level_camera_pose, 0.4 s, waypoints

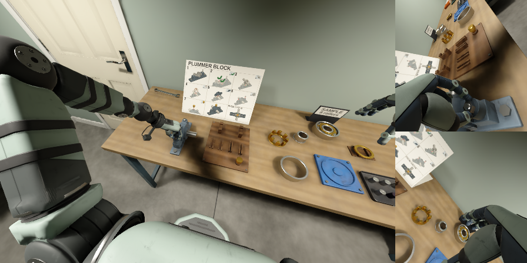R 442 253 219, 0 100 0, 25 0 97, 81, tips 13 -10 103, 18 89 104, 3 90 105, -11 90 102. L -105 512 364, 1 100 -1, -98 1 -22, 1, tips 8 -30 103, 22 -49 104, 5 -38 53, -8 -36 47. Base. Head 14 52. Camera 597, 0 79 62, 100 0 0
R610563305500600500525500597081t500500500i500500500m500500500r500500500 L474628341501600499402501478001t500500500i500500500m500500500r500500500 B500500500 E500500

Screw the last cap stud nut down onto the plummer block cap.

R611563304500600500525500597081 L474628341501600499402501480005t501504500i497497500m500501501r500501501
